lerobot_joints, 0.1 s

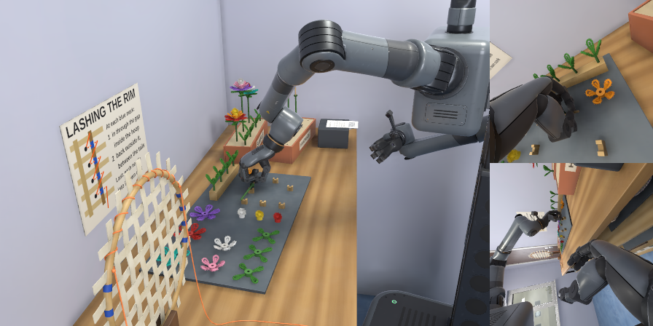R joints -43 15 -10 111 -75 83 -160, 217 -57 941, -34 83 44, 64 55 -53, 50, tips 17 13 124, 27 79 125, 6 80 125, -16 80 121. L joints 99 69 -124 107 -127 52 -71, 541 274 882, 0 0 -100, -86 -52 0, 0, tips 17 -38 107, 24 -51 109, 6 -44 70, -13 -40 62. Torso joints 682. Base. Camera -25 1328 1491, 45 -79 -41, -88 -47 -5
{"right_j1.pos": -43.3, "right_j2.pos": 15.3, "right_j3.pos": -10.1, "right_j4.pos": 110.9, "right_j5.pos": -75.3, "right_j6.pos": 82.6, "right_j7.pos": -160.2, "right_grip.pos": 52, "right_thumb_x.pos": 17.2, "right_thumb_y.pos": 13.4, "right_thumb_z.pos": 123.8, "right_index_x.pos": 26.5, "right_index_y.pos": 79.5, "right_index_z.pos": 124.8, "right_middle_x.pos": 5.6, "right_middle_y.pos": 80.2, "right_middle_z.pos": 124.7, "right_ring_x.pos": -15.6, "right_ring_y.pos": 80.3, "right_ring_z.pos": 121.2, "left_j1.pos": 99.4, "left_j2.pos": 68.7, "left_j3.pos": -123.5, "left_j4.pos": 106.5, "left_j5.pos": -126.6, "left_j6.pos": 52.5, "left_j7.pos": -71.4, "left_grip.pos": 0, "left_thumb_x.pos": 16.6, "left_thumb_y.pos": -37.6, "left_thumb_z.pos": 106.9, "left_index_x.pos": 24.2, "left_index_y.pos": -50.5, "left_index_z.pos": 109.1, "left_middle_x.pos": 5.6, "left_middle_y.pos": -43.9, "left_middle_z.pos": 70.3, "left_ring_x.pos": -13.2, "left_ring_y.pos": -40.4, "left_ring_z.pos": 62.2, "t1.pos": 682.3, "forward.pos": 0.0, "left.pos": 0.0, "turn_left.pos": 0.0}

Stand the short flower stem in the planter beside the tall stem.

{"right_j1.pos": -43.4, "right_j2.pos": 15.3, "right_j3.pos": -10.1, "right_j4.pos": 110.9, "right_j5.pos": -75.3, "right_j6.pos": 82.6, "right_j7.pos": -160.2, "right_grip.pos": 52, "right_thumb_x.pos": 17.2, "right_thumb_y.pos": 12.8, "right_thumb_z.pos": 123.8, "right_index_x.pos": 26.6, "right_index_y.pos": 79.0, "right_index_z.pos": 124.8, "right_middle_x.pos": 5.6, "right_middle_y.pos": 80.7, "right_middle_z.pos": 124.7, "right_ring_x.pos": -15.9, "right_ring_y.pos": 79.8, "right_ring_z.pos": 121.1, "left_j1.pos": 101.0, "left_j2.pos": 70.5, "left_j3.pos": -123.3, "left_j4.pos": 107.7, "left_j5.pos": -124.9, "left_j6.pos": 53.0, "left_j7.pos": -72.9, "left_grip.pos": 1, "left_thumb_x.pos": 18.5, "left_thumb_y.pos": -44.5, "left_thumb_z.pos": 103.8, "left_index_x.pos": 23.2, "left_index_y.pos": -42.4, "left_index_z.pos": 103.9, "left_middle_x.pos": 5.6, "left_middle_y.pos": -43.9, "left_middle_z.pos": 67.3, "left_ring_x.pos": -13.2, "left_ring_y.pos": -40.4, "left_ring_z.pos": 59.2, "t1.pos": 682.3, "forward.pos": 0.0, "left.pos": 0.0, "turn_left.pos": 0.0}
